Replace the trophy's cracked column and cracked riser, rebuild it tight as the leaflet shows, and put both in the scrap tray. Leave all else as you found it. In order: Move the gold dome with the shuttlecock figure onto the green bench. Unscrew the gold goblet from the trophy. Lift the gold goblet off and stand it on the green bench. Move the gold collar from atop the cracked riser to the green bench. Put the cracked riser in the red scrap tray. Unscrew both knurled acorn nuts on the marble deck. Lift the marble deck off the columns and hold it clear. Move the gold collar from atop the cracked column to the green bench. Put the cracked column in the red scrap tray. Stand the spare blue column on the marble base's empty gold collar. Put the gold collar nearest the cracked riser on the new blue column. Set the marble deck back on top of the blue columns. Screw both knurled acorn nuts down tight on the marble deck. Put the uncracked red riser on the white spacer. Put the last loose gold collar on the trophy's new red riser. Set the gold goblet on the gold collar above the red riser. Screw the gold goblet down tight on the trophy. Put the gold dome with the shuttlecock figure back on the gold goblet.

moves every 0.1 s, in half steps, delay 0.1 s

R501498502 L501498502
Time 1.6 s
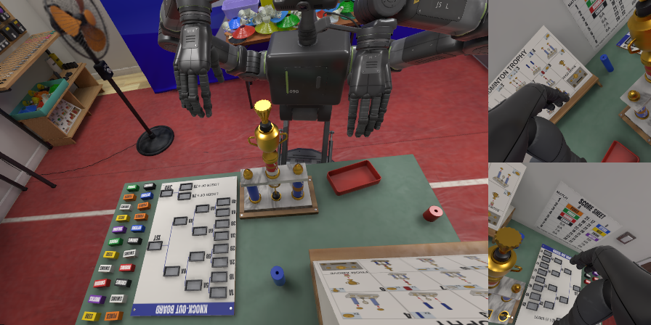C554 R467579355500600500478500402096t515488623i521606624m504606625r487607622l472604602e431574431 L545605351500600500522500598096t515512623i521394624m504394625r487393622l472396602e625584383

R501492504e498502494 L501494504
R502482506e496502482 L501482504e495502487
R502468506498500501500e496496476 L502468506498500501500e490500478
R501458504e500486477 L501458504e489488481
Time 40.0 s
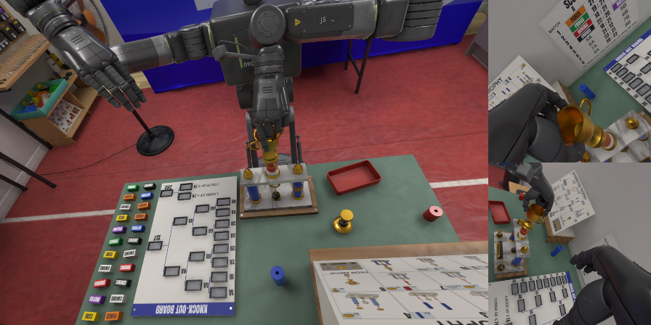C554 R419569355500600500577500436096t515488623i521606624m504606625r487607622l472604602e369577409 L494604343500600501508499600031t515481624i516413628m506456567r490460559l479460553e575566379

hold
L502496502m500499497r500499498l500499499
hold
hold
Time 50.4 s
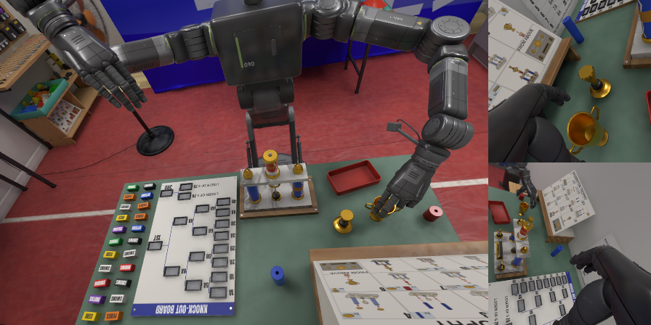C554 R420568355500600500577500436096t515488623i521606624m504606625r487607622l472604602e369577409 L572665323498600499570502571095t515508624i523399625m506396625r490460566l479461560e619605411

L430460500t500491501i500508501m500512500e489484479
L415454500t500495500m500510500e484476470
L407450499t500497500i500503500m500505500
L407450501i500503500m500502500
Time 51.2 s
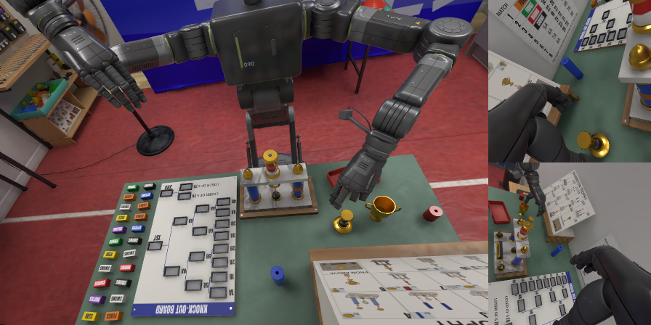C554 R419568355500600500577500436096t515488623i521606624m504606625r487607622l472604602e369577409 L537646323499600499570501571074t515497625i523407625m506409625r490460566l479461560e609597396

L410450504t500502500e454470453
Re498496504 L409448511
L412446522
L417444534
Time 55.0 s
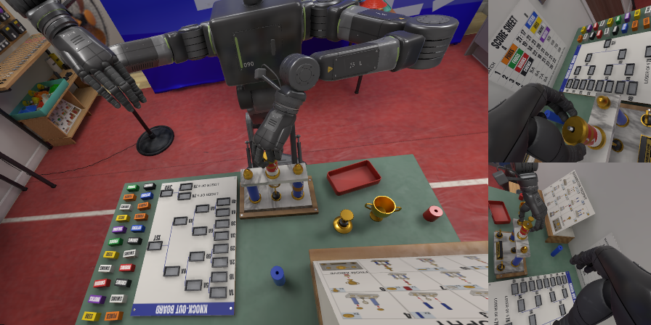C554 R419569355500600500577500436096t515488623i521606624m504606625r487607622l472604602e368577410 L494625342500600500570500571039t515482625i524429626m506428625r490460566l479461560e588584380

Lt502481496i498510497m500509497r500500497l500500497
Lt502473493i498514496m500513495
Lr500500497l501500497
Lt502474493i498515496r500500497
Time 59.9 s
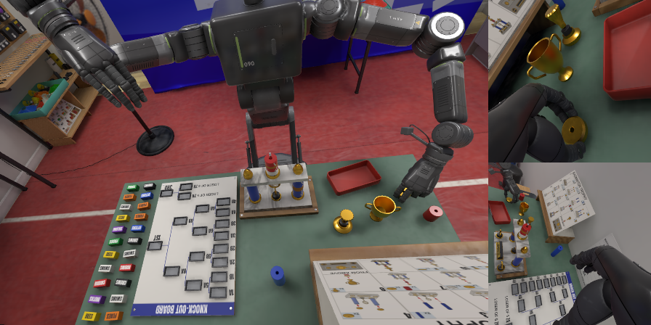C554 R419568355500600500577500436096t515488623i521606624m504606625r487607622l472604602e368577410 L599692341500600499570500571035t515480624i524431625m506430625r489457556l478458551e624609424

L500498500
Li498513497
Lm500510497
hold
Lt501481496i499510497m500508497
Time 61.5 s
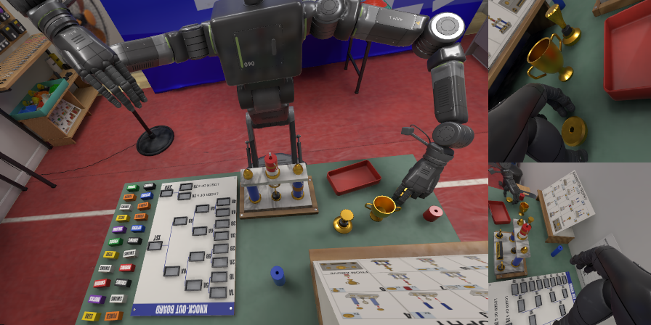C554 R419568355500600500577500436096t515488623i521606624m504606625r487607622l472604602e368577410 L599692340500600499570500571058t515491624i524417625m506417625r490459562l478461557e624609424

Lr500501503l501500502
Lr500500502
hold
Lr500500501
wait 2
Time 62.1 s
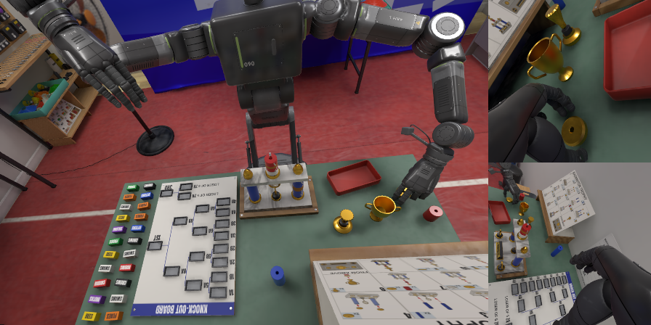C554 R419568355500600500577500436096t515488623i521606624m504606625r487607622l472604602e368577410 L599692340500600499570500571057t515489624i524417625m506417625r490460566l479461559e624609424

hold
L498496502
hold
L498496500
L498498500
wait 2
L498474502t500505500i499495500m500495500
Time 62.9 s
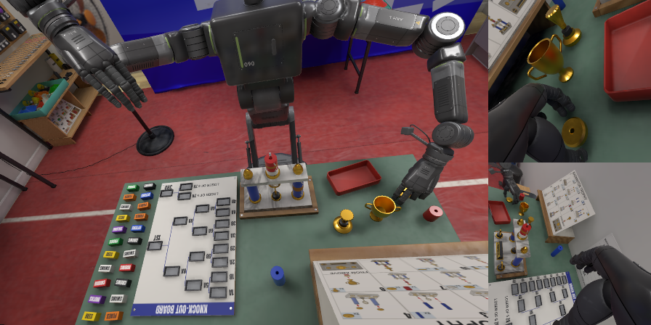C554 R419568355500600500577500436096t515488623i521606624m504606625r487607622l472604602e368577410 L599692340500600499570500571057t515489624i524417625m506417625r490460566l479461559e624609424

L496450502
L486430502i500496500
L468420502
L450414502
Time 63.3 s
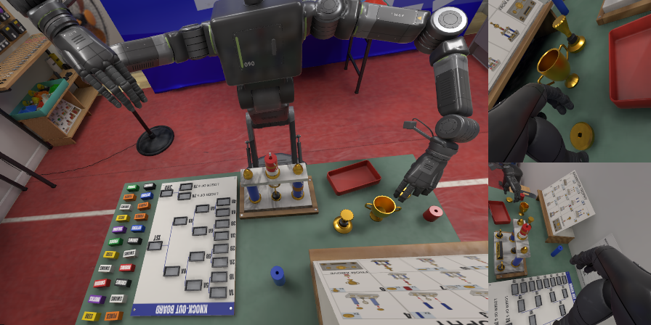C554 R420568355500600500577500436096t515488623i521606624m504606625r487607622l472604602e368577410 L597681340500600499570500571067t515494624i524412625m506412625r490460566l479461559e626604428

L438416503
L434418504
L434416502
L436416501
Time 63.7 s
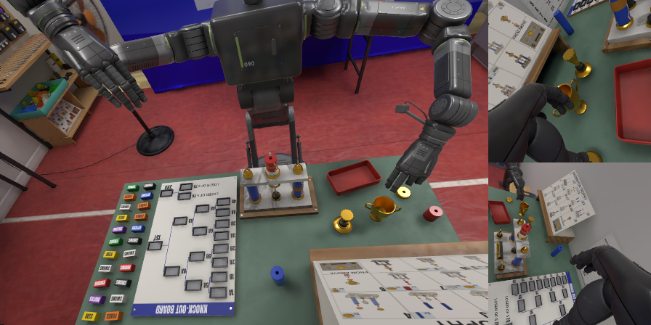C554 R419568355500600500577500436096t515488623i521606624m504606625r487607622l472604602e368577410 L584664341501600499570500571067t515494624i524412625m506412625r490460566l479461559e627600428

L434418504e496482482
L434418502e493478475
L434416502
L434416504
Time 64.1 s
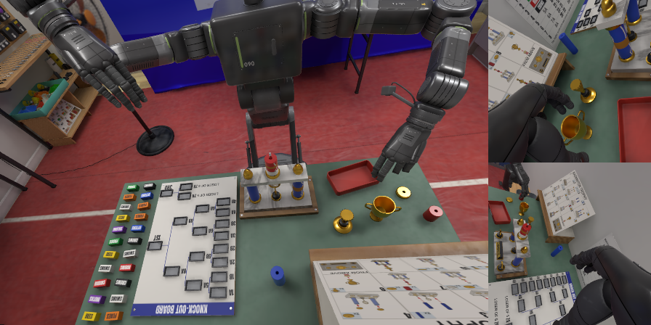C554 R419568355500600500577500436096t515488623i521606624m504606625r487607622l472604602e368577410 L570646341501600499570500571067t515494624i524412625m506412625r490460566l479461559e626596424

L434418504
L432420502
L430422502
L422428503
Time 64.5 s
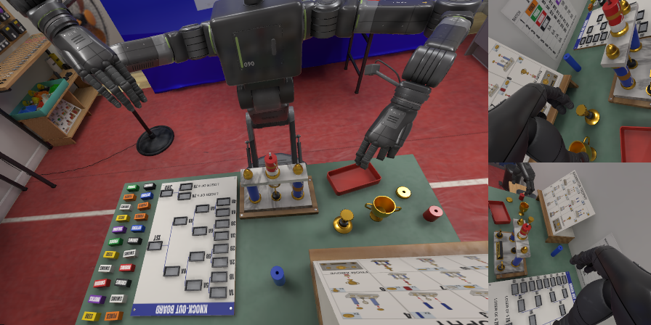C554 R419568355500600500577500436096t515488623i521606624m504606625r487607622l472604602e368577410 L556629341501600499570500571067t515494624i524412625m506412625r490460566l479461559e622592415

L414442504
L406456503e461476438
L400470504e454472437
L398484506
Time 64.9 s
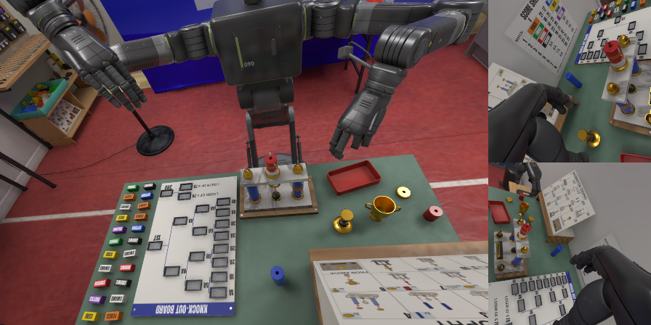C554 R419569355500600500577500436096t515488623i521606624m504606625r487607622l472604602e368577410 L534617341501600499570500571067t515494624i524412625m506412625r490460566l479461559e614587402

L396494506500502502500
L396498504
L396498504
L400498504500500500500e427480444
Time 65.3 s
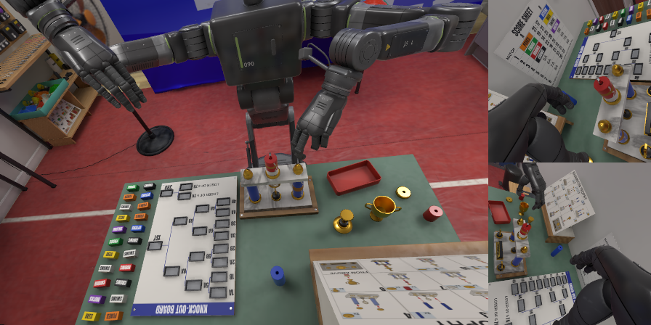C554 R419569355500600500577500436096t515488623i521606624m504606625r487607622l472604602e368577410 L511617342500600500571500571067t515494624i524412625m506412625r490460566l479461559e600584388

L406498505
L424498505
L448498504
L476496503
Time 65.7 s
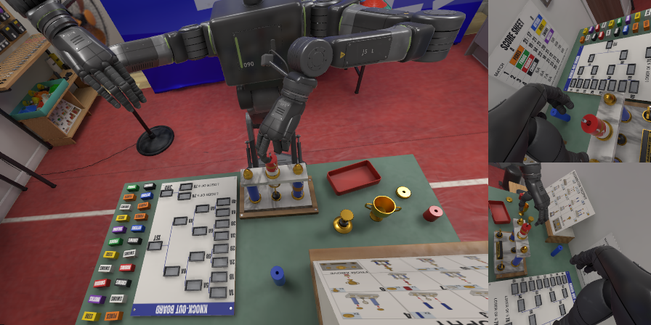C554 R419569355500600500577500436096t515488623i521606624m504606625r487607622l472604602e368577410 L494617342501600500571499571067t515494624i524412625m506412625r490460566l479461559e587581380

hold
hold
hold
hold
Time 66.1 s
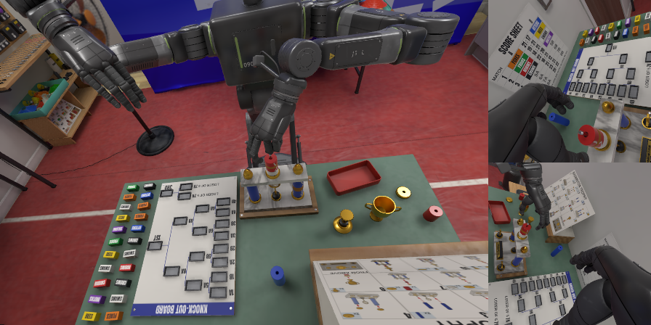C554 R419568355500600500577500436096t515488623i521606624m504606625r487607622l472604602e368577410 L494617342500600500571500571067t515494624i524412625m506412625r490460566l479461559e587581380

hold
hold
hold
L504498504
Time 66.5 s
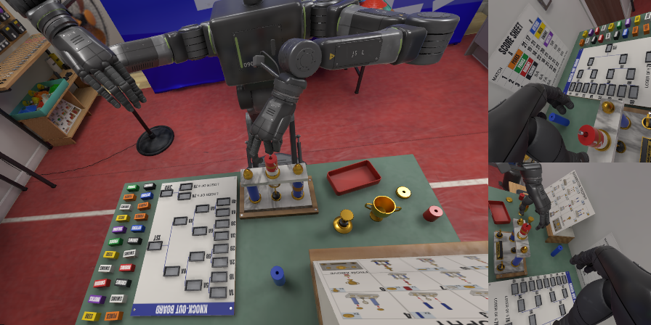C554 R419569355500600500577500436096t515488623i521606624m504606625r487607622l472604602e368577410 L494617342500600500571500571067t515494624i524412625m506412625r490460566l479461559e587581380

hold
hold
hold
L502516502t500494500i500505500m500505500
L502532502
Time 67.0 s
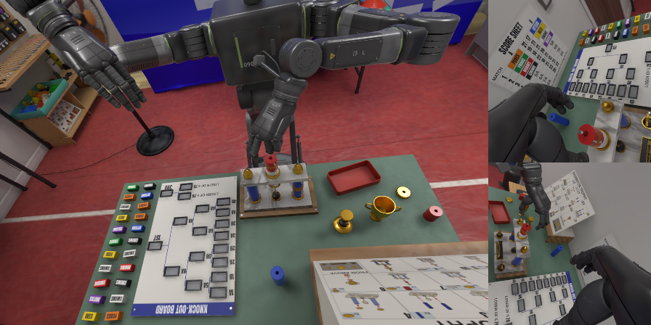C554 R419569355500600500577500436096t515488623i521606624m504606625r487607622l472604602e368577410 L494617342500600500571500571067t515494624i524412625m506412625r490460566l479461559e587582380

L504540502t500494500i500505500m500505500
L504542502t500495500i500505500m500505500
L502536504t500496500i500505500m500505500
L502528504t500496500i500505500m500505500
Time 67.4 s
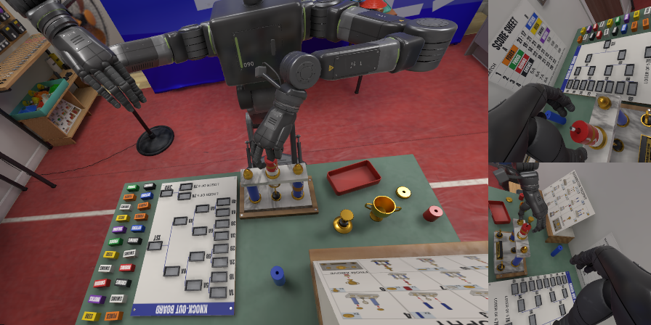C554 R419569355500600500577500436096t515488623i521606624m504606625r487607622l472604602e368577410 L494626342500600500571500571052t515487624i524420625m506419625r490460566l479461559e588587380

L502514504t500496500i500505500m500505500
L502502502t500496500i500505500m500505500
Lt500496500i500505500m500505500
L502498502t500496500i500505500m500505500
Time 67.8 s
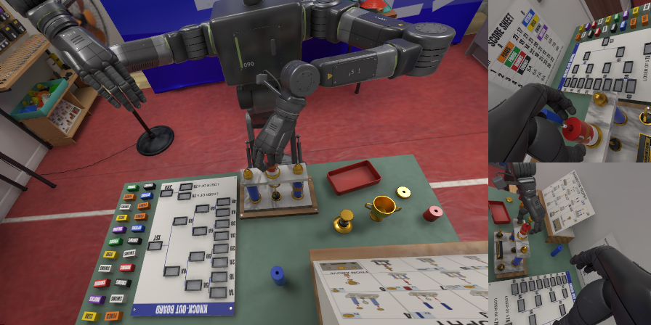C554 R419569355500600500577500436096t515488623i521606624m504606625r487607622l472604602e368577410 L494629342500600500571500571041t515482624i524426626m506426625r490460566l479461559e588588380

Lt500496500i500505500m500505500
Lt500496500i500506500m500505500
Lt500496500i500506500m500505500
Lt500496500i500506500m500505500
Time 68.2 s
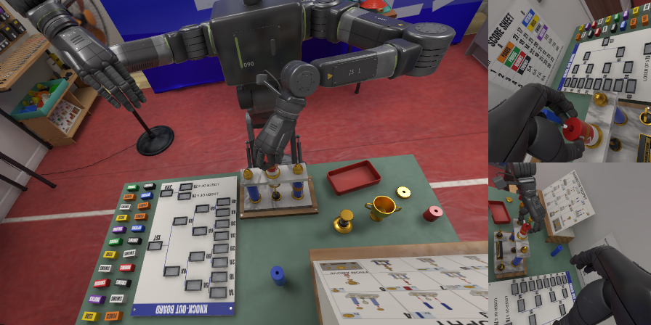C554 R419569355500600500577500436096t515488623i521606624m504606625r487607622l472604602e368577410 L494629342500600500571500571031t515478624i524432626m506432625r490460566l479461559e588588380

Lt500495499i499503499m500502499
Lt501483496i498508497m500507497r500500498l500500498
Lt503472491i498513495m500512494r500500497
Lt503469489i498515495m500514494r500500497l501500497
Li498516495m499515494r500500497
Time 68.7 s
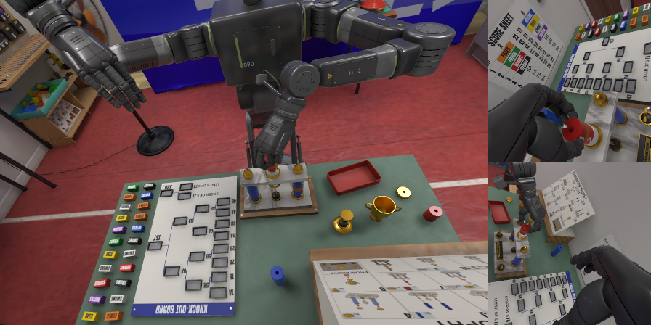C554 R419569355500600500577500436096t515488623i521606624m504606625r487607622l472604602e368577410 L494629342500600500571500571026t515475624i524435625m506433625r490460564l478461558e588588380

Lr500500497l501499498
Lr500500497l500500498
Lm500515494r500500497l500500498
hold
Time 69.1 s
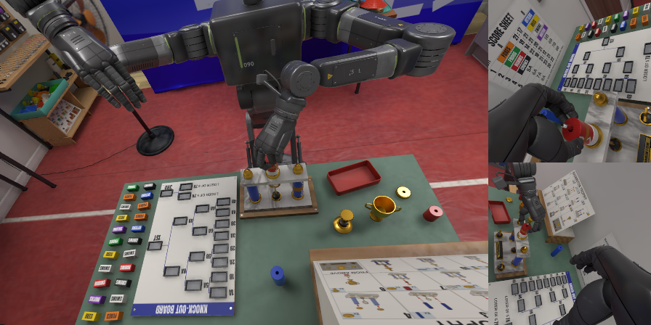C554 R419569355500600500577500436096t515488623i521606624m504606625r487607622l472604602e368577410 L494629342500600500571500571026t515475624i524435625m505433625r490460559l479460554e588588380

Lr500499497l500499498
L502486504e502486502
L502462504
L504442502r500499499l500499499
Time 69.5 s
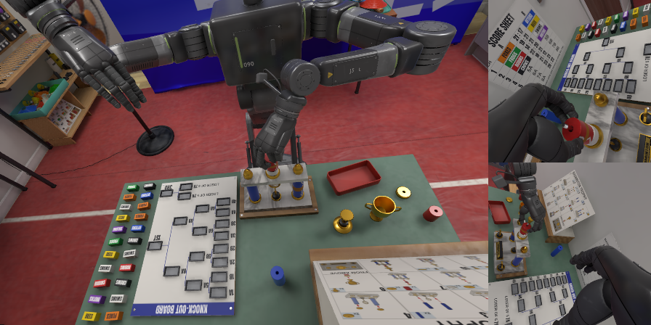C554 R419569355500600500577500436096t515488623i521606624m504606625r487607622l472604602e368576410 L494626343500600500571500571026t515475624i524435625m506433625r490459557l478459552e588585380

L502432502
L504426504
L506424503r500499499l500499499
L523434509
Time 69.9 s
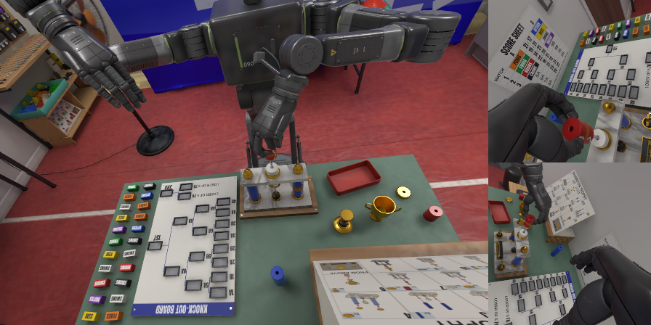C554 R419569355500600500577500436096t515488623i521606624m504606625r487607622l472604602e368577410 L494611343500600500571500571026t515475624i524435625m506433625r490458557l478458551e587579380

L554450518500504500500
L583472524500506500500e565496543
L600492529500506500500
L602514530500506500500
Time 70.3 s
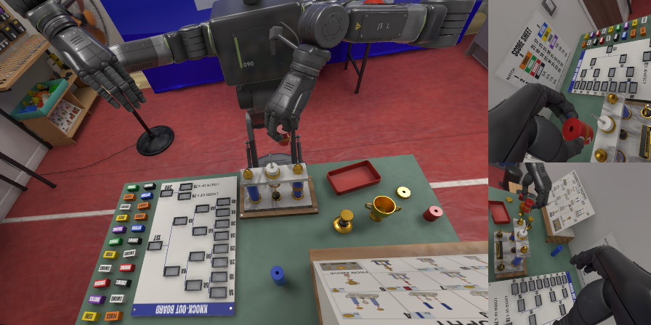C554 R419568355500600500577500436096t515488623i521606624m504606625r487607622l472604602e368576410 L512605348500600499573500568026t515475624i524435625m506433625r490458556l478458551e599578389

L598536531502508500500
L588552526502508500500
L577564523500508500500
L573572522500508500500
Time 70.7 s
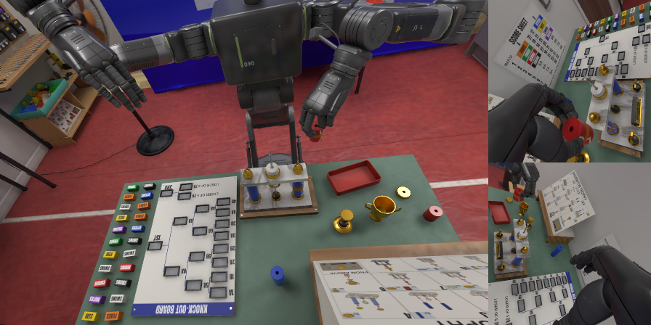C554 R419568355500600500577500436096t515488623i521606624m504606625r487607622l472604602e368577410 L528615352500600500577500564026t515475624i524435625m506433625r490458556l478458551e614587403

L571576522502508500500
L571576522502508500500
L571576524500508500500
L571576524500506500500
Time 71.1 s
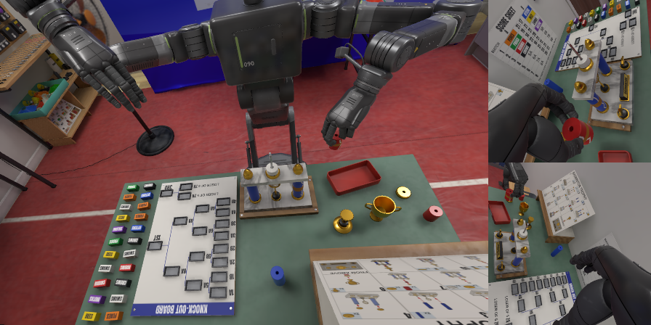C554 R419568355500600500577500436096t515488623i521606624m504606625r487607622l472604602e368577410 L546634357500600500581500559026t515475624i524435625m506433625r490458556l478458551e624594419

L571576522500506498500
L571576520500506498500
L569574520500508500500
L571574520500508500500
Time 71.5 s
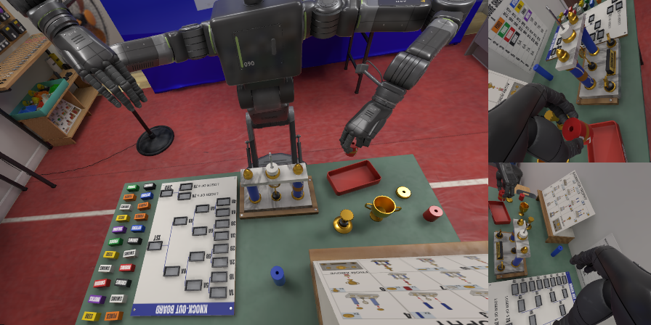C554 R419568355500600500577500436096t515488623i521606624m504606625r487607622l472604602e368577410 L559648361500600500583500555026t515475624i524435625m506433625r490458556l478458551e628597433

L571576522500506500500
L567578520500506500500
L558578517500506500500
L542572511500506500500
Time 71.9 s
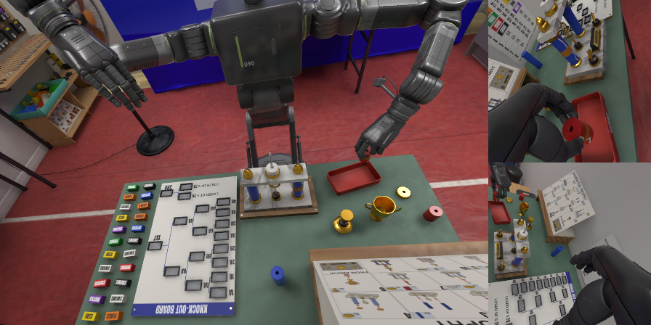C554 R419568355500600500577500436096t515488623i521606624m504606625r487607622l472604602e368577410 L573665365500600500586500551026t515475624i524435625m506433625r490458556l478458551e630597441

L521560506
L506536501
L500514502
hold
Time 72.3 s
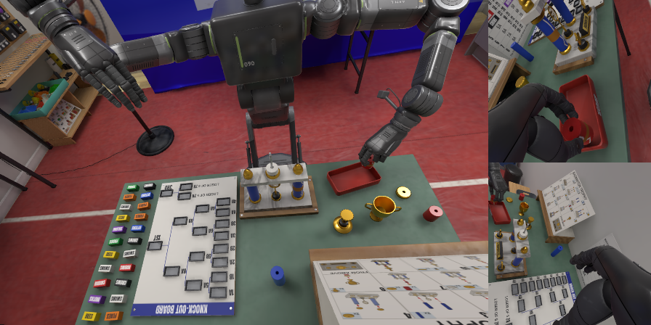C554 R419568355500600500577500436096t515488623i521606624m504606625r487607622l472604602e368577410 L576674366500600500586500550026t515475624i524435625m506433625r490458556l478458551e630598440

L498498502
hold
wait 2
L496498498
hold
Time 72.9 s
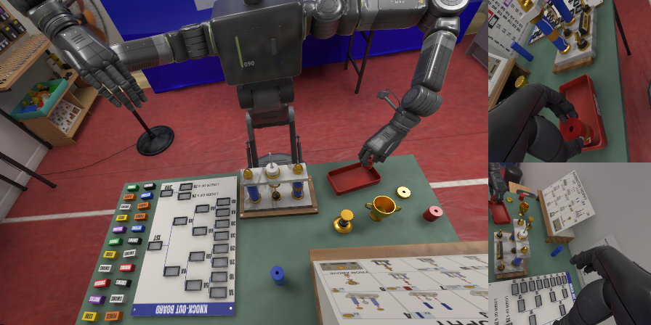C554 R419568355500600500577500436096t515488623i521606624m504606625r487607622l472604602e368577410 L576674366500600500586500550026t515475624i524435625m506433625r490458556l478458551e630598440

hold
Lt501471490
hold
L500500500
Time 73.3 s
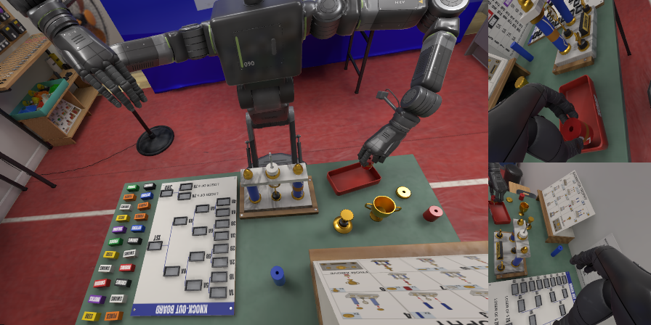C554 R419568355500600500577500436096t515488623i521606624m504606625r487607622l472604602e368577410 L575674365500600500586500550026t514475624i524435625m506433625r490458556l478458551e629598440

L500514500
L498530502
L498538502
L498534500
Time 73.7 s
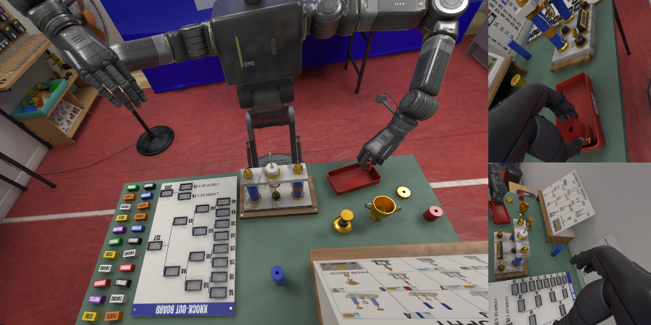C554 R419568355500600500577500436096t515488623i521606624m504606625r487607622l472604602e368577410 L575681365500600500587500550026t514475624i524435625m506433625r490458556l478458551e629600438

L500518500
L500504502t504470490
hold
hold
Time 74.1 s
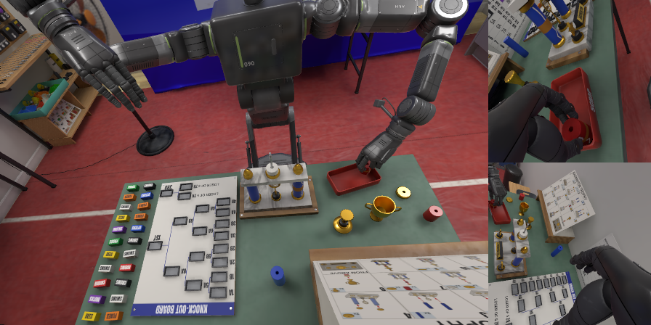C554 R419568355500600500577500436096t515488623i521606624m504606625r487607622l472604602e368577410 L575683365500600500586500550026t514475624i524435625m506433625r490458556l478458551e629601437

L498500500
L498506500
L500510502e499498492
L500508502
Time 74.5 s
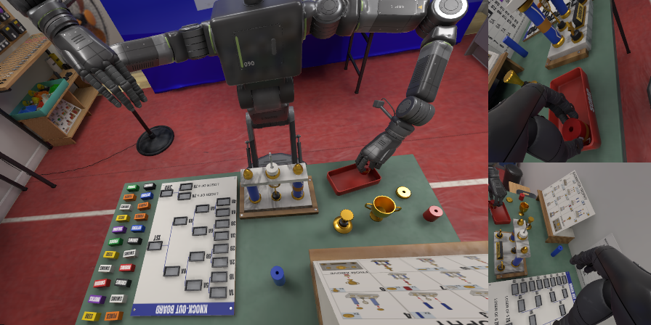C554 R419568355500600500577500436096t515488623i521606624m504606625r487607622l472604602e368577410 L575684366500600500587500550026t514475624i524435625m506433625r490458556l478458551e629601437

L500498502
L500498502
hold
hold
hold
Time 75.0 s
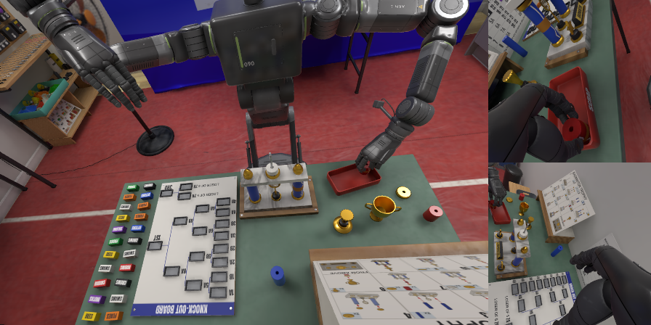C554 R419568355500600500577500436096t515488623i521606624m504606625r487607622l472604602e368577410 L575684366500600500587500550026t515475624i524435625m506433625r490458556l478458551e629601437

hold
Lt502475492i498513496m500512495
Lt501490498i499505499m500505499
L500498500t500501500i500499500m500499500
Lt500501500i500499500
Lt500501500i500498500m500498500
Lt500501500i500498500m500498500
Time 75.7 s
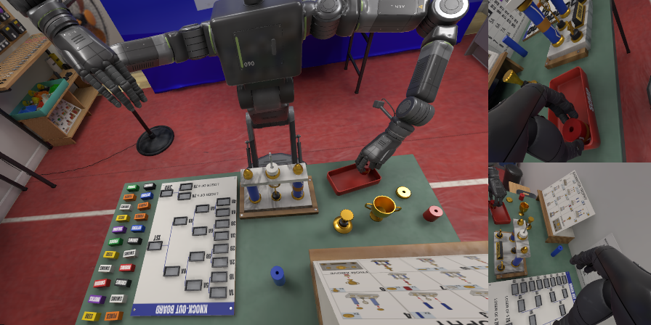C554 R419568355500600500577500436096t515488623i521606624m504606625r487607622l472604602e368577410 L575684366500600500587500550030t514477624i524433626m506432625r490458556l478458551e629601437

Lt500504500i500495500m500495500r500500501l500501501
Lt500509500i500490500m500490500r500500503l501502503
Lt500507500i500491500m500492500r500501504l501502506
Lr500502507l500501503
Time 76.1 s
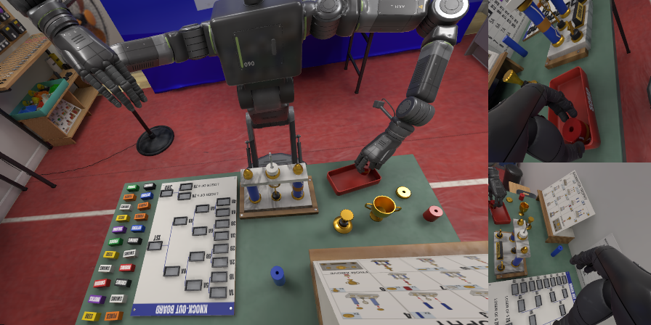C554 R419568355500600500577500436096t515488623i521606624m504606625r487607622l472604602e368577410 L575684366500600500586500550044t514483624i524425626m506424625r490458558l478459553e629601437

Lt501501500l500500502
Lr500499503l500500502
Lr500500502
Lr500500502
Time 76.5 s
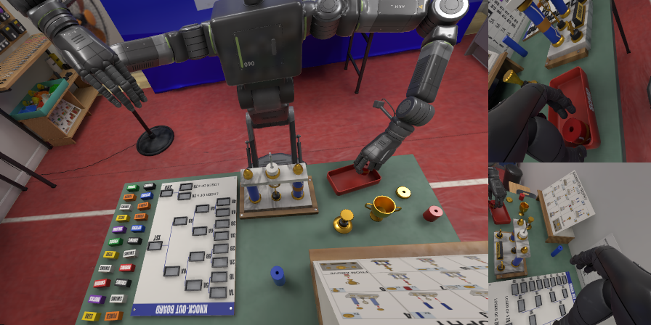C554 R419568355500600500577500436096t515488623i521606624m504606625r487607622l472604602e368577410 L575684366500600500587500550049t515486624i524422626m506421625r490459565l478460557e629601437

Ll500500502
hold
Ll501500501
Ll501501501
Rr500499500
Ri501500500m501500500r500482501l500495503
Ri502500500r501452490l503467506
Ri502500500m502500500r502438461l507440489
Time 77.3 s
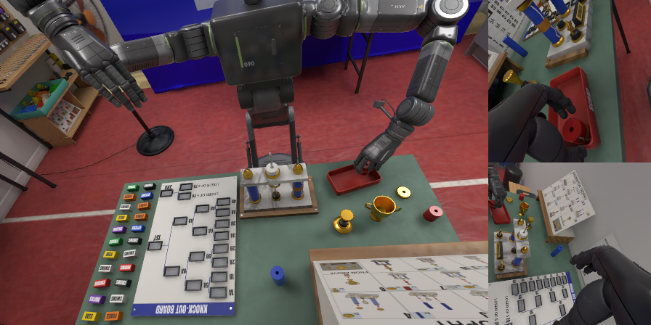C554 R419568355500600500577500436096t515488623i522605624m504606625r488594623l472600604e368577410 L575684366500600500586500550049t515486624i524422626m506421625r490459566l479461560e629601437

Rr502458450l507444460
Rr501484463l502472455
Rr501498482l501495473
hold
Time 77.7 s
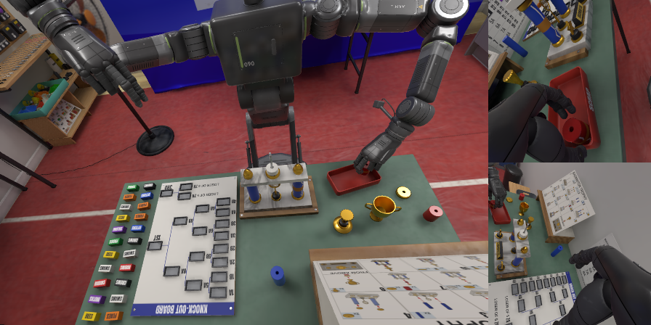C554 R419568355500600500577500436096t515488623i523606624m506606625r490540572l478538566e368577410 L575684366500600500586500550049t515486624i524422626m506421625r490459566l479461560e629601437

R500500500t500502501i500495501m500498500r500500495l501501495 L498496500t500497500i500503500m500502500
R514516498500510500500t500507501i500489501m500492500 L498478500i500502500
R530534495500522500500t500511501i501486501m500488500 L498454500t501487498i499507499m500506499r500500498l500500498
R545554493500534500500t500512501i501488500m500488500 L493438493500508500500t500497500i500502500m500503500r500501500l500500499
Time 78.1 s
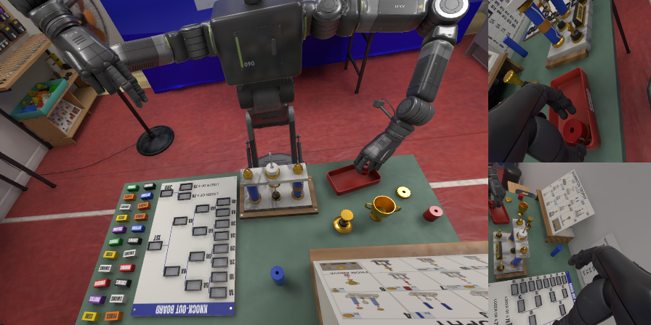C554 R422571354500600500574500432091t515493624i523597626m506601625r490540566l479539560e368578410 L575681365500600500587500550044t515483624i524424626m506423625r490459566l479461560e629599438

R557566489500542500500t500512500i500489500m500488500 L484434486500520500500t500490499i499506499m500505499r500500499
R563574487500546500500t500512500i500489500m500488500 L471436473500540500500t499504500i500499500m500499500r500500501l500500501
R567576486500546500500t500512500i500489500m500488500 L461434462500558500500t499504500
R569578484500546498500t500512500i500495500m500488500 L454432455500568500500
